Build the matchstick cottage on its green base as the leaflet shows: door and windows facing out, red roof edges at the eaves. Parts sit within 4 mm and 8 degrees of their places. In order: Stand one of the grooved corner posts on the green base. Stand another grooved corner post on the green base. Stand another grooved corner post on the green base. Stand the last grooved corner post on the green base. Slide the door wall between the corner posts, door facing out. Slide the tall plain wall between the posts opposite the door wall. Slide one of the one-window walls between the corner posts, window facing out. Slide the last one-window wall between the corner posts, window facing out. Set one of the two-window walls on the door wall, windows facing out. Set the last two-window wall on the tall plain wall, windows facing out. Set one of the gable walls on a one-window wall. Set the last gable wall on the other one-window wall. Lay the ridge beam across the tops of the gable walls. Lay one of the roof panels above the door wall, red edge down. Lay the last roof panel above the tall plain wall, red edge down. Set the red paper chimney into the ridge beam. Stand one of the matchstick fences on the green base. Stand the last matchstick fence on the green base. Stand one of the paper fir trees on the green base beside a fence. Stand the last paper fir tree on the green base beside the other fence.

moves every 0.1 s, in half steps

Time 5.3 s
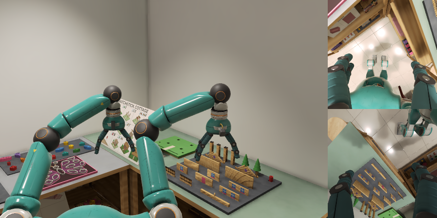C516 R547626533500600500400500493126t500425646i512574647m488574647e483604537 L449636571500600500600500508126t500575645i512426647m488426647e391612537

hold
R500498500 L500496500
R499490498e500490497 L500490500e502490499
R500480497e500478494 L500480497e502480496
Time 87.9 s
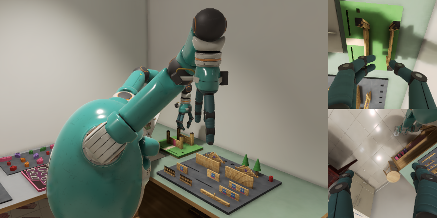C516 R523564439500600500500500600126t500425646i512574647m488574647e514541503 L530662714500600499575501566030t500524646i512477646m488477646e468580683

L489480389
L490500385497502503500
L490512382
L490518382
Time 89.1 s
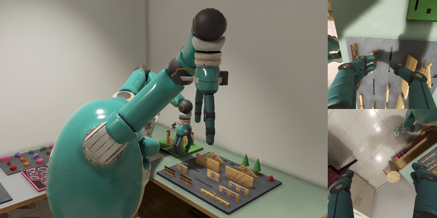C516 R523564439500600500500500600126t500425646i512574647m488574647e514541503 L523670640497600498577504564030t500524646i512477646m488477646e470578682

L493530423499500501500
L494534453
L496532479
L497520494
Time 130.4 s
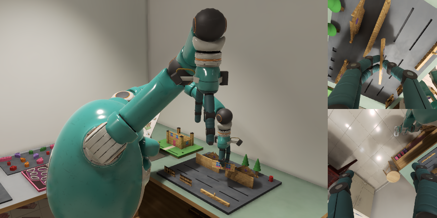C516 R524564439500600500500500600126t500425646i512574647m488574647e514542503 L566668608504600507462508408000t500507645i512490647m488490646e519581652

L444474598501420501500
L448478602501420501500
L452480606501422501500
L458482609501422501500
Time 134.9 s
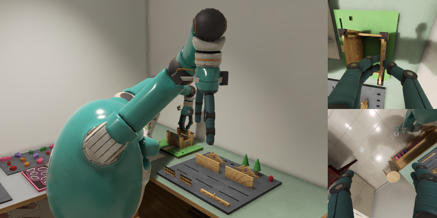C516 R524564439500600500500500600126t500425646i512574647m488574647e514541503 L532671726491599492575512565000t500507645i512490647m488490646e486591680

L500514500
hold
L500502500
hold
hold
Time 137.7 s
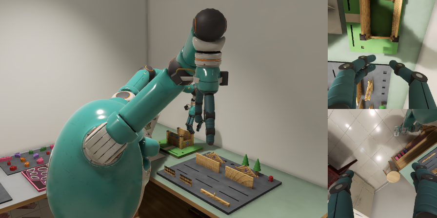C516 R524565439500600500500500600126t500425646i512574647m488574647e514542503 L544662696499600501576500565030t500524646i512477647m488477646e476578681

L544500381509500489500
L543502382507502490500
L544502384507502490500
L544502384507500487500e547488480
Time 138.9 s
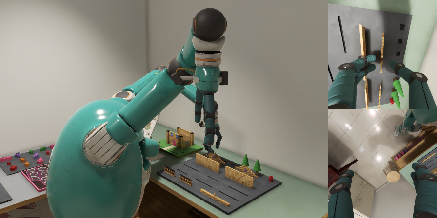C516 R523564439500600500500500600126t500425646i512574647m488574647e514542503 L563668649513599511576483563030t500524646i512477647m488477646e496576672

L501518501499502499500t500495500i500505500m500504500
L504538504
L506544506497500500500t500495500i500505500m500504500
L506536506t500495500i500505500m500504500
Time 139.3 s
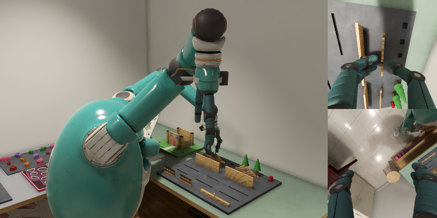C516 R524564439500600500500500600126t500425646i512574647m488574647e514542503 L564674650513599510576483563021t500520646i512482647m488481646e498579672

L503522503t500495500i500505500m500504500
Lt500495500i500505500m500504500
Lt500495500i500505500m500504500
Lt500495500i500505500m500504500
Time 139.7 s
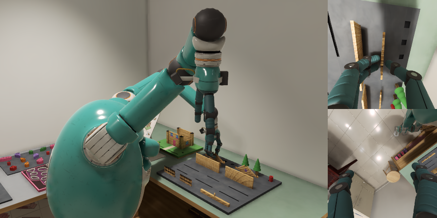C516 R523564439500600500500500600126t500425646i512574647m488574647e514542503 L564677650514599509576484563010t500514646i512487647m488485646e499580671

Lt500495500i500505500m500504500
Lt500495500i500506500m500504500
Lt500495500i500503500m500504500
Lt500500499i500501499m500504500
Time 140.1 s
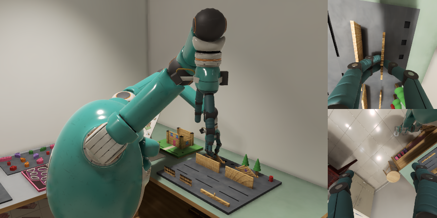C516 R523564439500600500500500600126t500425646i512574647m488574647e514542503 L564677650514599509576484563002t500510646i512490648m488489646e499580671

Lt500501499m500505500
Lt500495498i500506498m500502499
Lt500488496i500509497m500504498
Lt500484493i500511496m500507496
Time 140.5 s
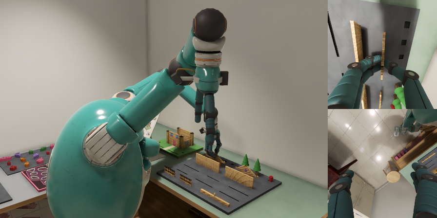C516 R524564439500600500500500600126t500425646i512574647m488574647e514542503 L564677650514599509576484563001t500509646i512491647m488491647e499580671

L501500501499500501500t500485493i500512495m500508496
L507500507491500511500m500509496
L512496510485500519500
L510488507487500515500t500487494
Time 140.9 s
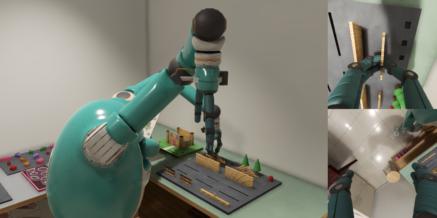C516 R523564439500600500500500600126t500425646i512574647m488574647e514542503 L565677651506600504576493564000t500508645i512491647m488491646e500582671

L504480502
L499474499
L496472501
L490466515500492500500
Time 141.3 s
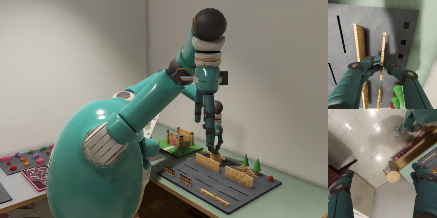C516 R523564439500600500500500600126t500425646i512574647m488574647e514542503 L565672652504600501577496564000t500508645i512491647m488491646e499580671

L481458529500482500500e469478513
L471456547499464501500e459476517
L463460560499448501500
L456466575499434501500
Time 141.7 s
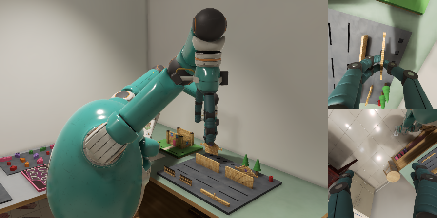C516 R523564439500600500500500600126t500425646i512574647m488574647e514541503 L560663661503600502558497581000t500508645i512491647m488491646e490576675

L451466582497426503500
L450466586497422503500
L448466588499422501500
L448466588499422501500
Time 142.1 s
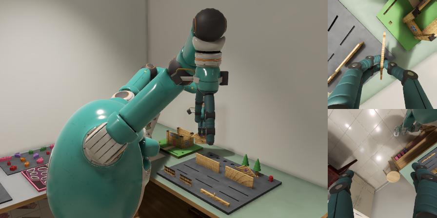C516 R524564439500600500500500600126t500425646i512574647m488574647e514542503 L549656679501600501506499600000t500508645i512491647m488491646e477576680

L450468586497422500500
L451470582497426500500
L453474581497430500500
L459484573500444500500
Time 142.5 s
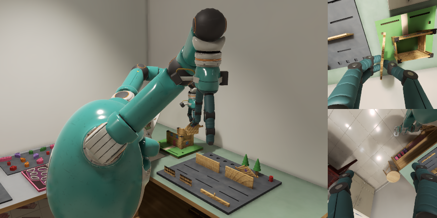C516 R523564439500600500500500600126t500425646i512574647m488574647e514542503 L539649697501600499452502588000t500508645i512491647m488491646e466576683

L463494563500460500500
L475510543500478500500
L485522525500490500500
L496520510
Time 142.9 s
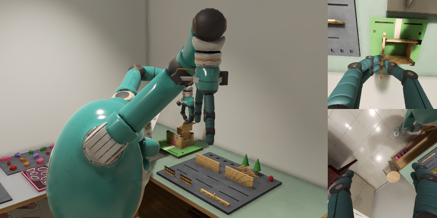C516 R523564439500600500500500600126t500425646i512574647m488574647e514542503 L533651707502600499436502576000t500508645i512491647m488491646e463577683

hold
hold
hold
L500502500499500499500
L499506501494498497500
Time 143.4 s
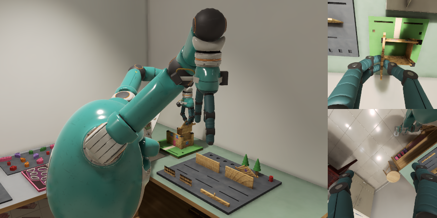C516 R523564439500600500500500600126t500425646i512574647m488574647e514542503 L533652707502600499436502577000t500508645i512491647m488491646e463577683

L497510503493496496500
L499510501
L499508501
L500506500
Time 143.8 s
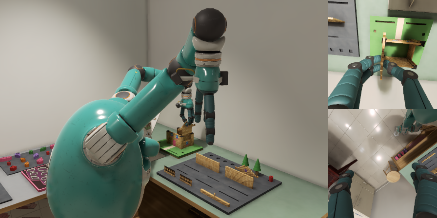C516 R523564439500600500500500600126t500425646i512574647m488574647e514542503 L532654708504600495434506575000t500508645i512491647m488491646e463577683

L500506500
L501508499
L500508500
L500508500
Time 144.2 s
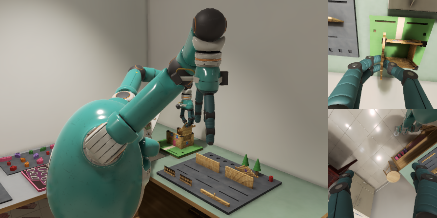C516 R524564439500600500500500600126t500425646i512574647m488574647e514542503 L532655708504600496434506575000t500508645i512491647m488491646e463578683

L500508500
hold
Lm500510495
hold
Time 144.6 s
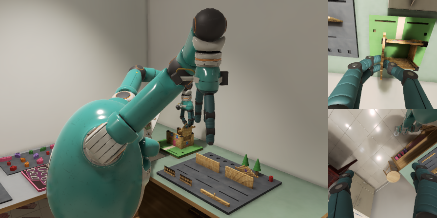C516 R524564439500600500500500600126t500425646i512574647m488574647e514542503 L532656708504600496434506575000t500508645i512491647m488491646e463578683

hold
hold
L500510500
L500520500
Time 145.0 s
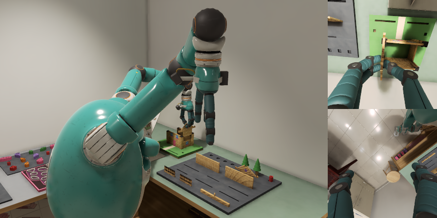C516 R523564439500600500500500600126t500425646i512574647m488574647e514542503 L532657708504600496434506575000t500508645i512491647m488491646e463578683

L500526500
L500526500
L500520500
L500514500
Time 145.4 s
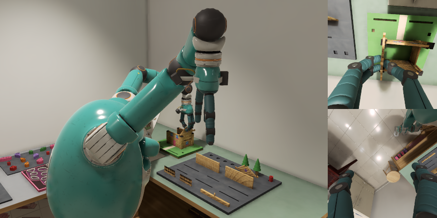C516 R524564439500600500500500600126t500425646i512574647m488574647e514542503 L532662708504600495434506575000t500508645i512491647m488491646e465578683

L500508500
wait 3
Lt500490496i500509497m500507497
Lt500497499i500503499m500503499
Lt500501500i500499500m500499500
Lt500502500i500498500m500498500
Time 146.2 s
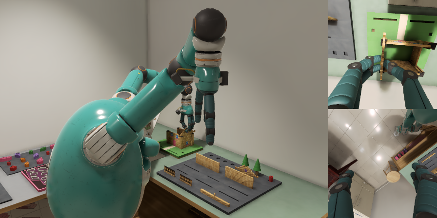C516 R523564439500600500500500600126t500425646i512574647m488574647e514542503 L532663708504600496434506575002t500509646i512491647m488490646e465579683

Lt500503500i500497500m500497500
Lt500504500i500496500m500496500
Lt500512499i500488499m500488500
Lt500512499
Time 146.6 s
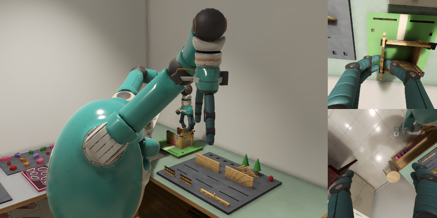C516 R524564439500600500500500600126t500425646i512574647m488574647e514542503 L532663708504600495434506575009t500513646i512487647m488487646e465579683

Lt500509500
hold
hold
hold
L500496500
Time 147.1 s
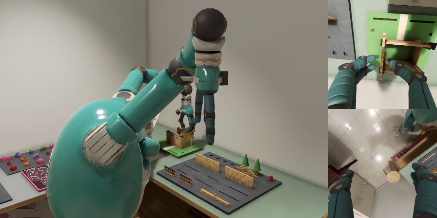C516 R524564439500600500500500600126t500425646i512574647m488574647e514542503 L532663708504600496434506575029t500524646i512477646m488477646e465579683

L500484500
L500468500
L506452489500502500500
L518444472500506500500
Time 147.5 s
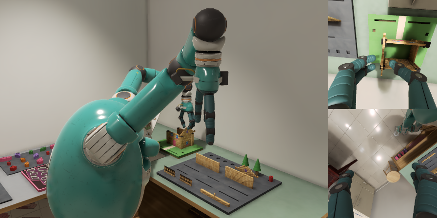C516 R524564439500600500500500600126t500425646i512574647m488574647e514542503 L532659708504600496434506575029t500524646i512477646m488477646e463578683

L538460442501518501500
L554484415504530504500e537488490
L565502400507542504500e558486486
L568506397506550503500
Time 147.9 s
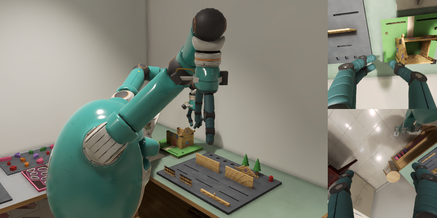C516 R523564439500600500500500600126t500425646i512574647m488574647e514541503 L543652691502600498452503587029t500524646i512477646m488477646e470575682

L565512400506554503500
L565512400507554502500
L565514397507554502500
L565514397507554502500
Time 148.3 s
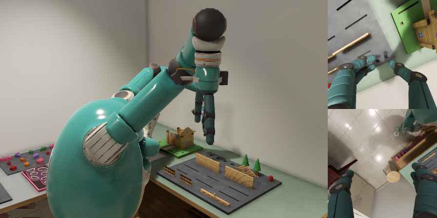C516 R523564439500600500500500600126t500425646i512574647m488574647e514541503 L557655669500600503490497599029t500524646i512477646m488477646e486574676

L565512400507554499500
L565512400507554499500e579494450
L565512397506554497500
L565510397507554496500
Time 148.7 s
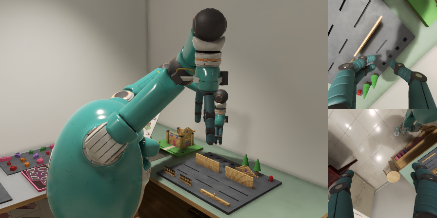C516 R524564439500600500500500600126t500425646i512574647m488574647e514542503 L571657647502600508530492595029t500524646i512477646m488477646e503574666

L563512398507552496500
L563512398507552496500
L563514401504552496500
L562516405504548496500
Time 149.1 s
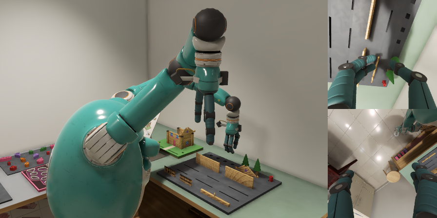C516 R524564439500600500500500600126t500425646i512574647m488574647e514542503 L585660626508599511563486576029t500524646i512477646m488477646e517577652

L554522418504534496500
L544528433502520496500
L531532460500510497500
L517530483
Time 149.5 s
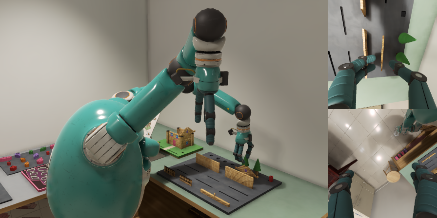C516 R524564439500600500500500600126t500425646i512574647m488574647e514542503 L594666611512599511576484563029t500524646i512477646m488477646e526582641

L507520499
hold
L500500500
hold
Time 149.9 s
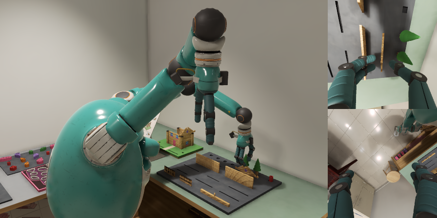C516 R523564439500600500500500600126t500425646i512574647m488574647e514541503 L595668611513599511576483563029t500524646i512477646m488477646e527584640

L500504500500502500500t500495500i500504500m500503500
L501520501i500505500m500504500
L504536504t500494499
L504542504t500494499i500505500m500504500e506520492
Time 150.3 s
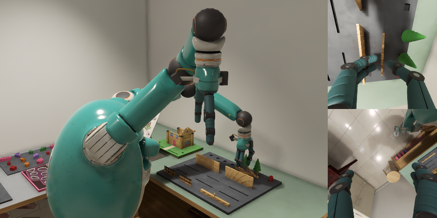C516 R524564439500600500500500600126t500425646i512574647m488574647e514542503 L596673611513599510576484562020t500518645i512482646m488480646e528586639

L506536503499500499500t500495500i500505500m500504500e506516492
L504522502t500496500i500505500m500504500
Lt500496500i500505500m500504500
Lt500496500i500505500m500504500
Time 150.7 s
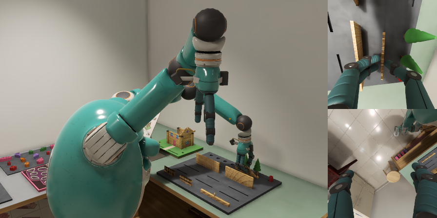C516 R524564439500600500500500600126t500425646i512574647m488574647e514541503 L596677612513599510576484562010t500513645i512487647m488485646e529589638

Lt500496500i500505500m500504500
Lt500496500i500505500m500504500
Lt500496500i500505500m500504500
Lt500501500i500500499m500504500
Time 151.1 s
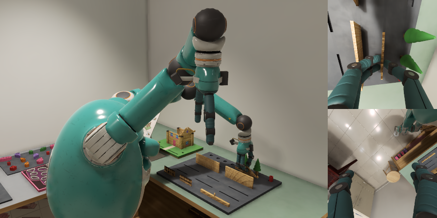C516 R523564439500600500500500600126t500425646i512574647m488574647e514541503 L596677612513599510576483562003t500510646i512490647m488489646e528589638

Li500500499m500504500
Lm500504500
Lm500505500
Lt500494498i500503499m500502499
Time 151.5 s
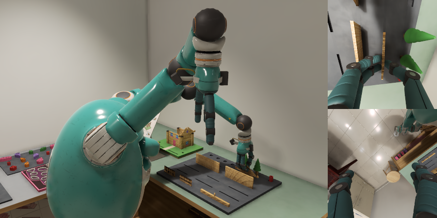C516 R523564439500600500500500600126t500425646i512574647m488574647e514541503 L596677612513599510576483562004t500512646i512490646m488492647e528589638

Lt500489495i500507497m500505497
L501500501497500503500t500485493i500509496m500507495
L507498507490498512500t500488495m500509496
L511496512485498519500
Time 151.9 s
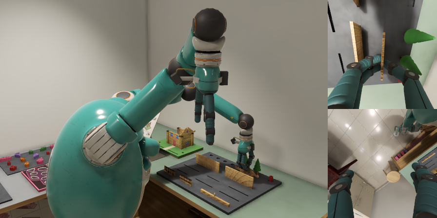C516 R523564439500600500500500600126t500425646i512574647m488574647e514541503 L597677613507600505576491564000t500509645i512491646m488492646e529590638

L508490506487500515500i500509496
L503480500
L499474499
L496472501
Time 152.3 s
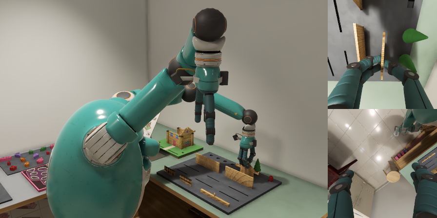C516 R523564439500600500500500600126t500425646i512574647m488574647e514541503 L597673613503600501577497564000t500509645i512492646m488492646e529591637

L486468511500502500500
L470460523500506500500
L448458544500510500500
L429460559500518500500
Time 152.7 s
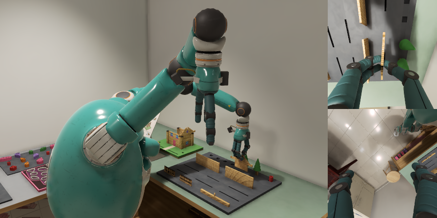C516 R524564439500600500500500600126t500425646i512574647m488574647e514541503 L589665619503600501581497559000t500509645i512492646m488492646e524584646

L418466570499528501500
L412470576500534503500
L410472577500538503500
L410470577500540503500
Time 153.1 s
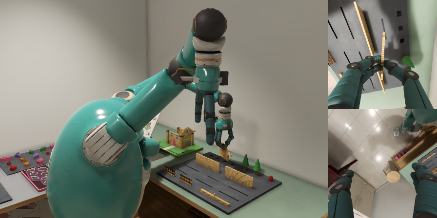C516 R524564439500600500500500600126t500425646i512574647m488574647e514541503 L571658635503600500593497537000t500509645i512492646m488492646e507578664

L409470578500540503500
L409472578500540503500
L410472577500540503500
L410472577500540503500
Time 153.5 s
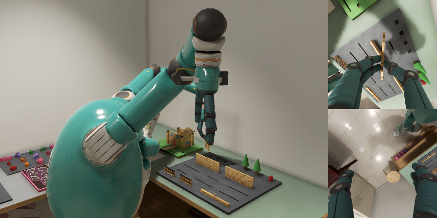C516 R523564439500600500500500600126t500425646i512574647m488574647e514541503 L551652652502600499600498508000t500509645i512492646m488492646e485575677

L410472577500540503500
L410472577500540503500
L414474581500540503500
L419474586500540503500
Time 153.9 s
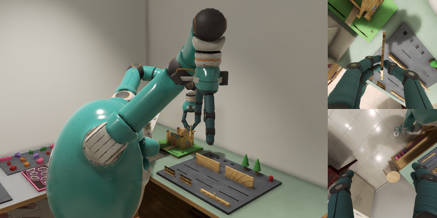C516 R523564439500600500500500600126t500425646i512574647m488574647e514541503 L532646669501600499598499478000t500509645i512492646m488492646e462576683

L425476593500540503500e416512505
L435480600501540501500e429516501
L446484606501540501500
L455486612503540503500
